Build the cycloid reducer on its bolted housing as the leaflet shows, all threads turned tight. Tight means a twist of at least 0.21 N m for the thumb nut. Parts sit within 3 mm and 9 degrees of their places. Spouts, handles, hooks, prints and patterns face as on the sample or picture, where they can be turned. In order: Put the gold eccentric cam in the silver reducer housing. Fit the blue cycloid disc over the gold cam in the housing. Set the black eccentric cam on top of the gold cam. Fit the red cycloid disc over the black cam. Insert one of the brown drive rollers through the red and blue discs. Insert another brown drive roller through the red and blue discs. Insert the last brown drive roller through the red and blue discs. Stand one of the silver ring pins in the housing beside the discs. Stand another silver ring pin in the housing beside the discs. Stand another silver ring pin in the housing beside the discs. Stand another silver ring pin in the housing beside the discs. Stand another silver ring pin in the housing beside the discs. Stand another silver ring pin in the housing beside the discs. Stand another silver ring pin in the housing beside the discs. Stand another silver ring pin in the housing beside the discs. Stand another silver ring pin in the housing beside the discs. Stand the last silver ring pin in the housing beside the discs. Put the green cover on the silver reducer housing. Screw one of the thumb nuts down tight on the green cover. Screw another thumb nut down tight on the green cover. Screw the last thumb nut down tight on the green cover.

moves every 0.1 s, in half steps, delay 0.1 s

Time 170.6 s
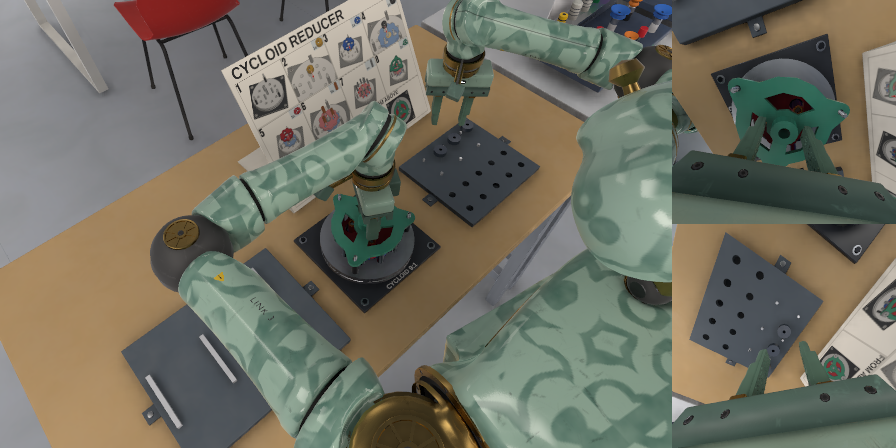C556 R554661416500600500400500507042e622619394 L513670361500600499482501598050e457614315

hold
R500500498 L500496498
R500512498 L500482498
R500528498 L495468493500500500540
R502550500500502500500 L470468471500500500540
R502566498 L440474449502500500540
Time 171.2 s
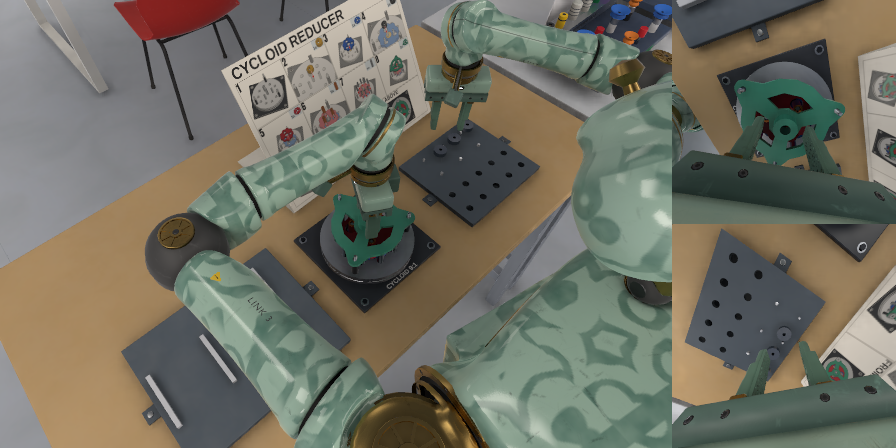C556 R554665416500600500400500507042e622621394 L512665360500600499482501598070e457612314

R500558498 L423486435500500500524
R500538498 L418494431
R502518498 L416496428
L416498426
L416498426
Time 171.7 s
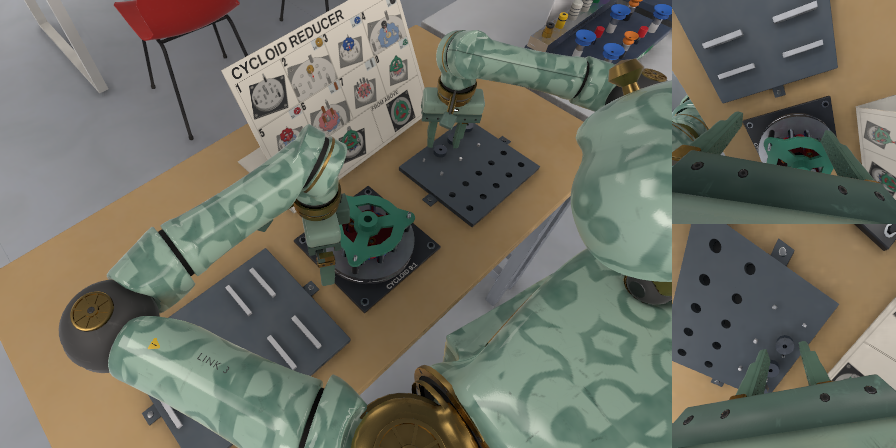C556 R554677416500600500400500508042e623629393 L490662342500600500482500598110e441609292

L416498428
R500498500 L416498428500500502500
L416498428
L418498429
L422498433
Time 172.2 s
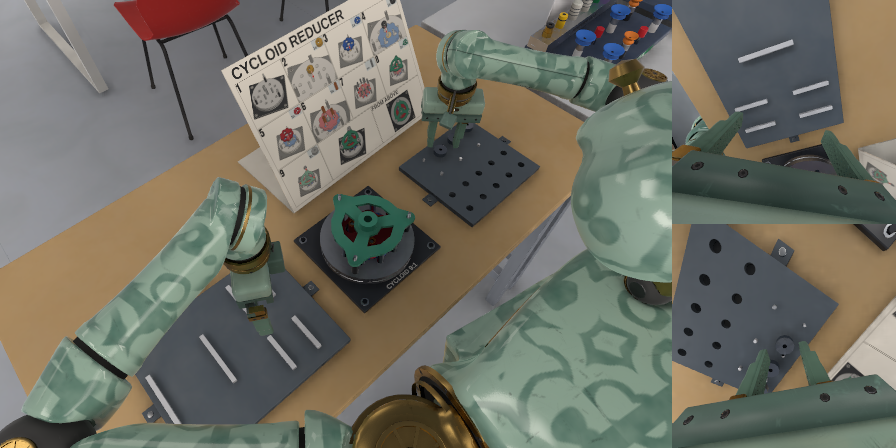C556 R554676416500600500400500508042e623629393 L468662322500600501482500598110e435609260

L440498449
L463500467
L481500484
hold
hold
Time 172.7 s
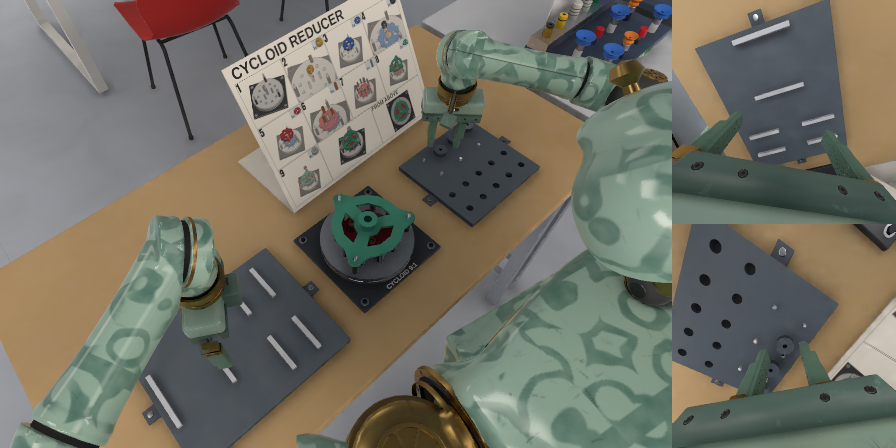C556 R554676416500600500400500508042e623629393 L456662312500600500482500598110e437610242

hold
R500506498
R498516498
R498520500
R500520500
R502518498
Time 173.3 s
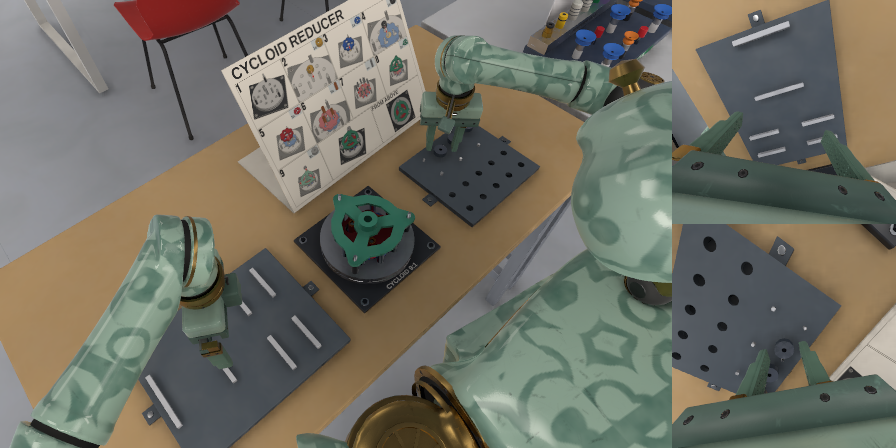C556 R554679416500600500400500508042e622630393 L456662312500600500482500598110e437610242

R500514500500500500480
R500506500
hold
hold
R500498500
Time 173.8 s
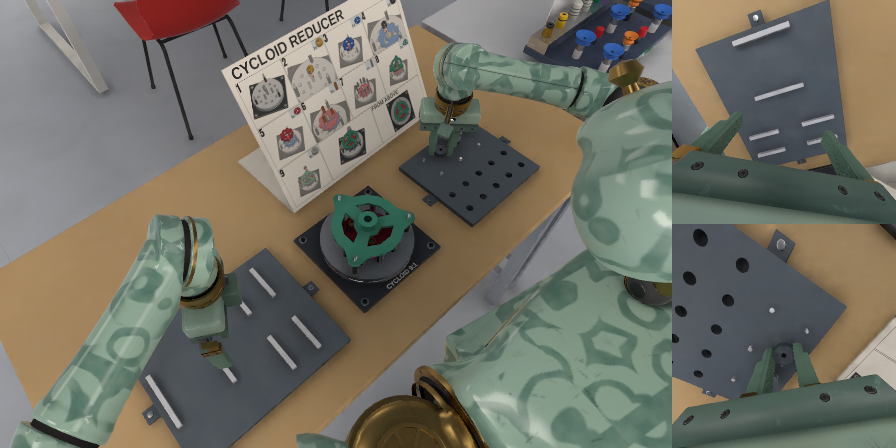C556 R554683416500600500400500508026e622632392 L456662312500600500482500598110e437610242

R500484500500500500494
R498466498
R491446491500494500500
R477434482500482500500
R457442468500456500500
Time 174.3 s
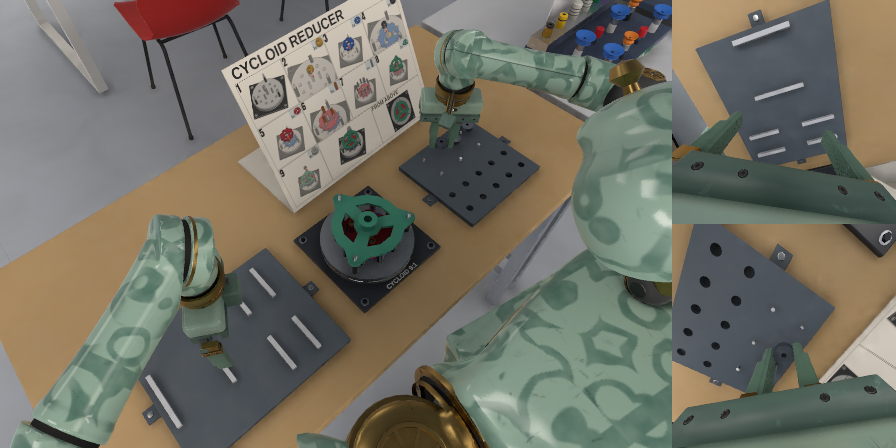C556 R552674415500600500400500504026e622628393 L456662312500600500482500598110e437610242

R442462457500430500500
R430476450500418500500
R427482445498414500500
R425484443500414500500
R423486443500416500500e421514481
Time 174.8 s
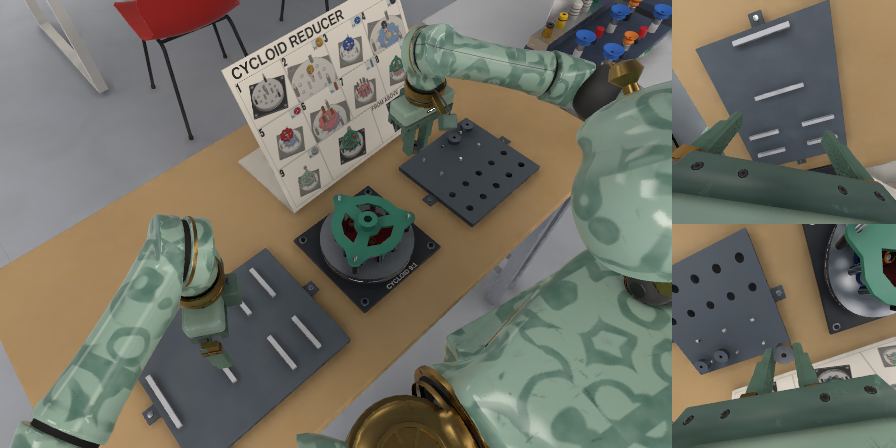C556 R535665402500600500422500438026e607625393 L456662312500600500482500598110e437610242

R423486443500416500500e420516475
R423486443500416500500
R425484443500416502500
R425486443500416502500
R425492445500416500500e425498457
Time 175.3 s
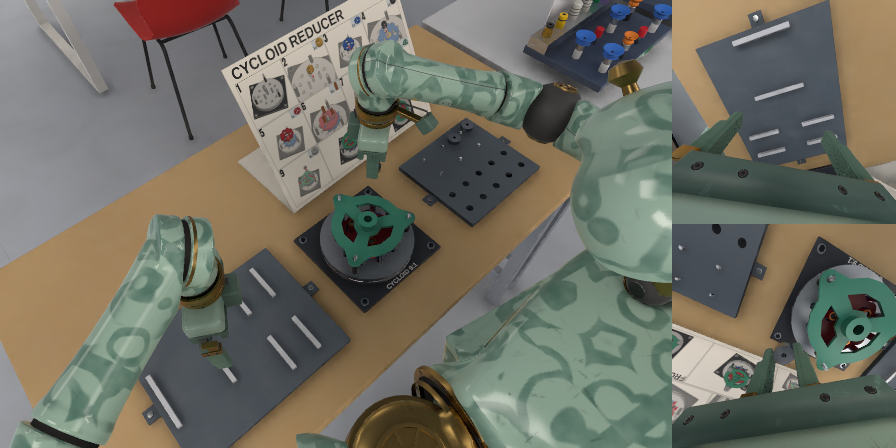C556 R514661386500600500492500400026e585627385 L456662312500600500482500598110e437610242

R430498448500422500500
R451504464500444502500
R474510480500468502500
R491510491500486500500
hold
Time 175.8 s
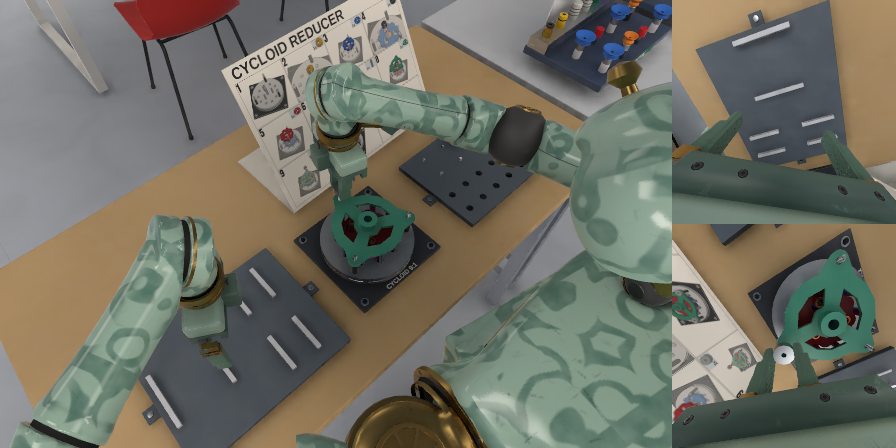C556 R500662375500600500544500410026e569629374 L456662312500600500482500598110e437611242

hold
R500498500
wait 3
R502504500
R502510500
R500512500
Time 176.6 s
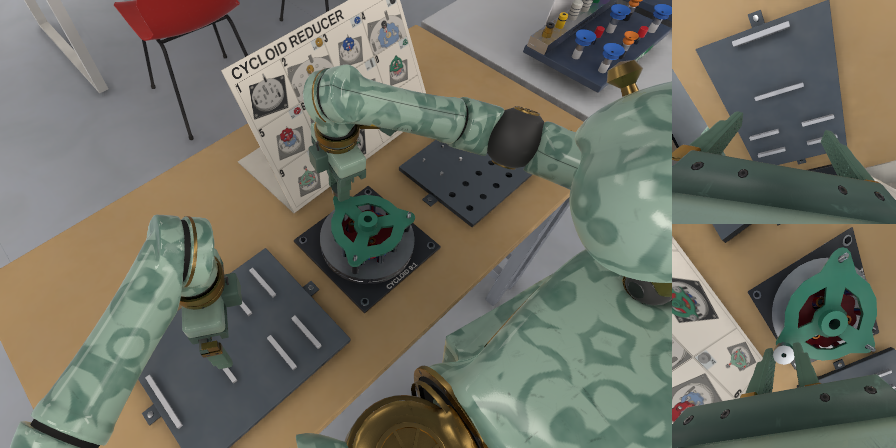C556 R500663375501600500544500410026e569630374 L456662312500600500482500598110e437611242

R500510500
R500512498
R502512498
R502508498
hold
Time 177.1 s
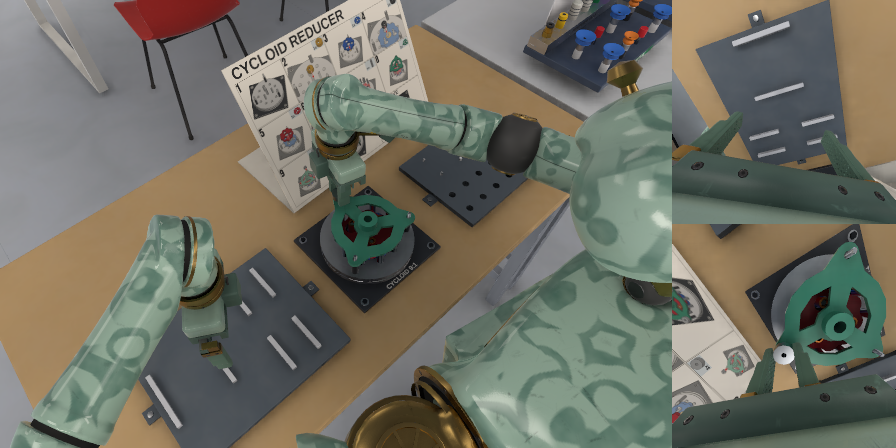C556 R500666375500600500544500410026e569632373 L456662312500600500482500598110e437611242

hold
R502504500500534500500
R502504500500572500500
R502504500500594500500
R502504500500606500500
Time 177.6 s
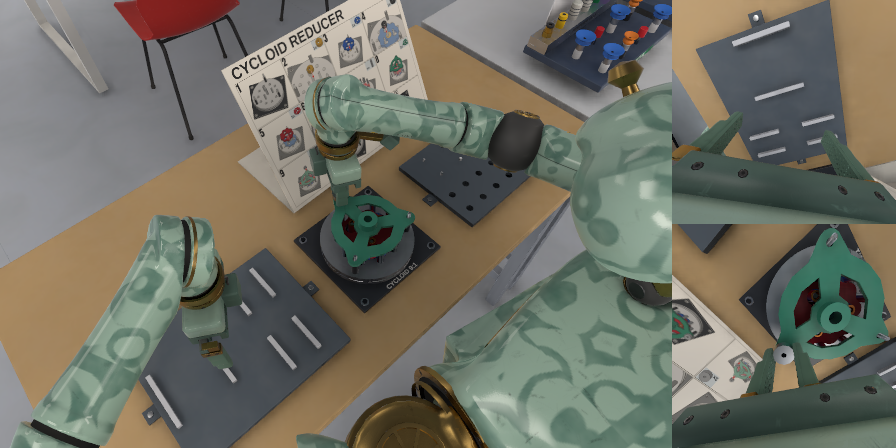C556 R500666375500600500519500402025e570631374 L456662312500600500482500598110e437611242

R502502500500610500500
R502502498500610500500
R502502498500610500500
R500502498500610500500
R500502498500610500500
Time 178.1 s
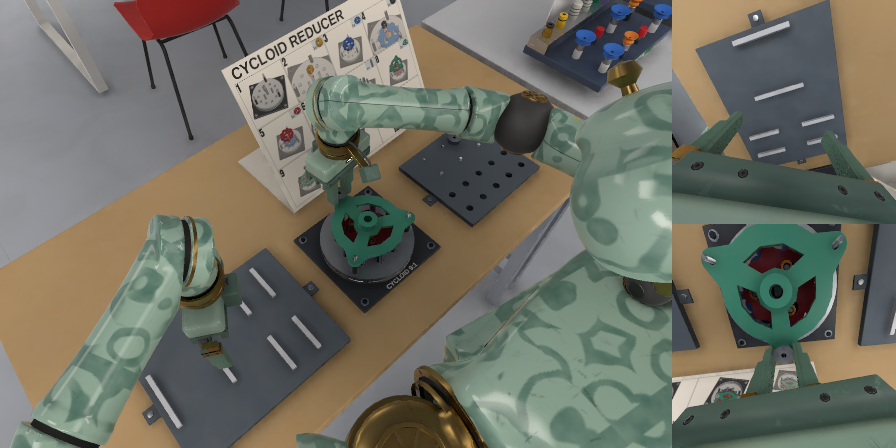C556 R500667375500600500426500433025e571624377 L456662312500600500482500598110e437611242

R500502498500610500500
R500502498500610500500
R500502498500610500500
R500502498500610500500
R500502500500610500500
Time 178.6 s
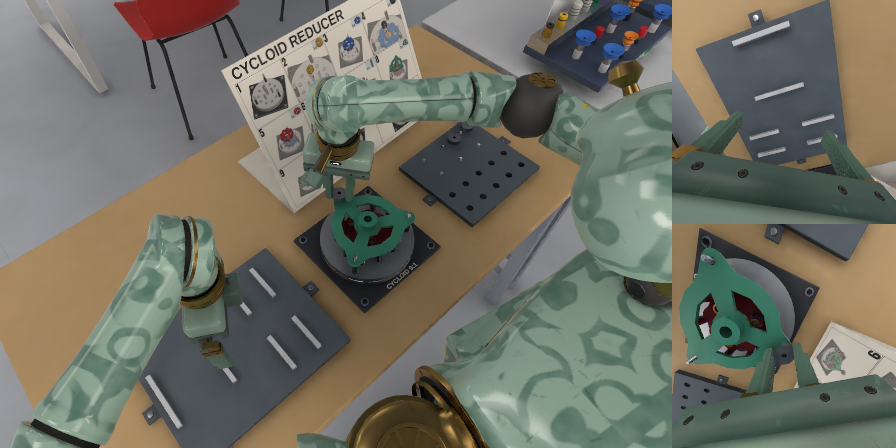C556 R500667375500600500405500531025e572617379 L456662312500600500482500598110e437611242

R500502500500610500500
R500502500500610500500
R498502500500608500500
R498502500500608500500
R498502500500610500500
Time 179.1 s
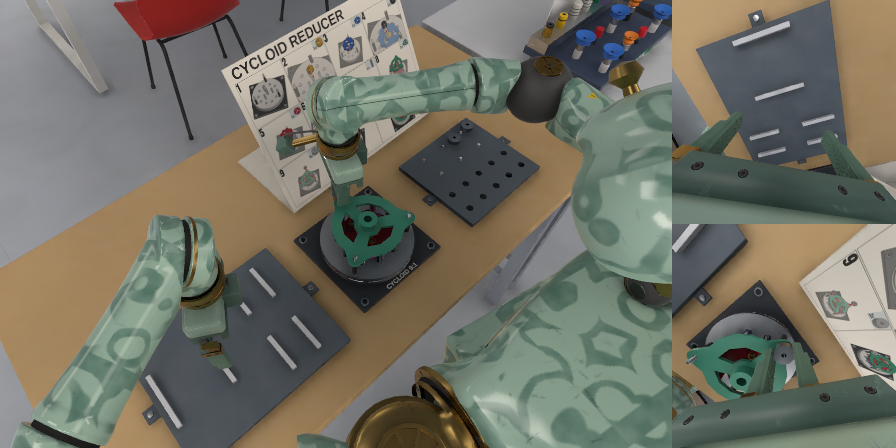C556 R500667375500600500479500598025e572610379 L456662312500600500482500598110e437611242

R498500500500610500500
R498500500500610500500
R500500500502610500500
R500500500502610500500
R500500502502608500500
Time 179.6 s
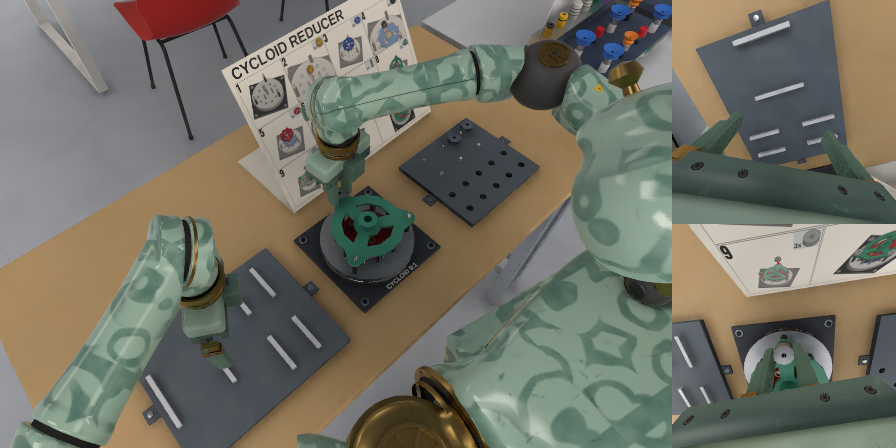C556 R500667375501600500575500567025e571602377 L456662312500600500482500598110e437611242

R500500502502608500500
R500500502502610500500e491468485
R500500502502610500500
R500500502502606500500
R500500502502598500500
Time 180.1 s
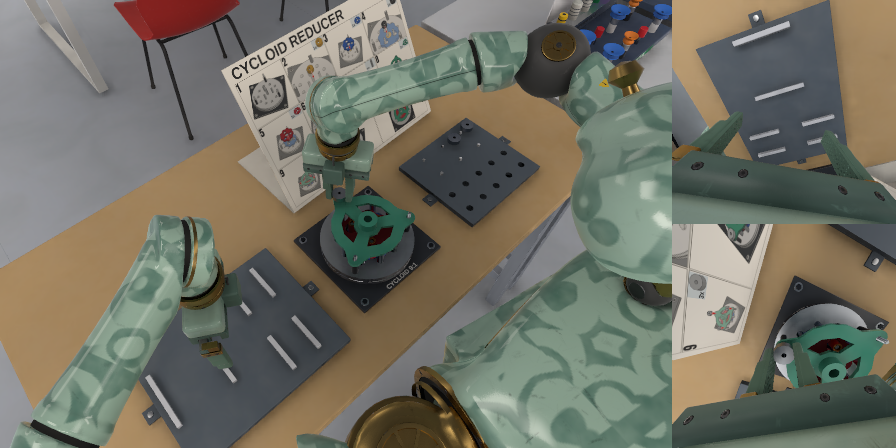C556 R500667375500600499595499468025e570594374 L456662312500600500482500598110e437611242

R500500502502584500510e491476483
R500500502502554500500
R500500500502526500500
R500498498500510500500
hold
